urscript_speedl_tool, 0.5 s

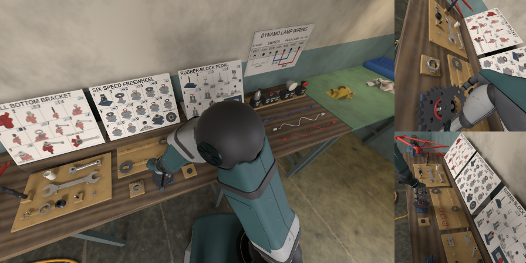R -179 692 333, 10 98 17, -90 2 44, 59, tips 15 -5 125, 15 93 126, 6 45 63. Base. Camera 796, 0 77 64, 100 0 0

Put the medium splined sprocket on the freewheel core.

speedl(in_tool([0.003, 0.001, 0.020, -0.03, -0.08, -0.08]), a=5)
rq_move(139)
set_thumb([-0.002, 0.000, -0.001])
set_index([0.000, 0.000, 0.000])
set_middle([0.000, 0.000, 0.000])
set_base([0.000, 0.000, 0.000])
